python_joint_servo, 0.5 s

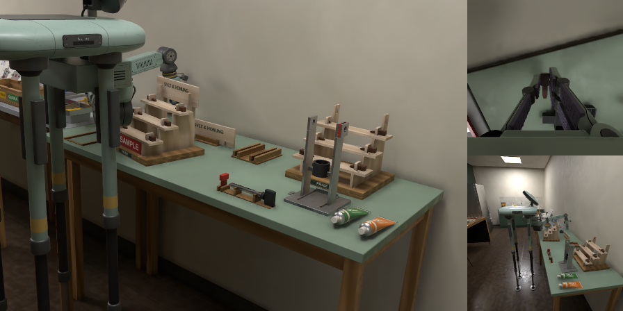R joints -68 94 78 78 88 91 3, 792 279 59, 20 -5 -98, -24 -97 0, 15. Torso joints 617. Base. Camera -833 -1358 594, 75 59 -31, 63 -77 6
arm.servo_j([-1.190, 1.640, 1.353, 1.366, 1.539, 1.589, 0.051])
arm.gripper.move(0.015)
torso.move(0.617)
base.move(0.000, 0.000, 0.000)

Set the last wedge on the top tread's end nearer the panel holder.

arm.servo_j([-1.206, 1.709, 1.294, 1.452, 1.544, 1.625, -0.182])
arm.gripper.move(0.000)
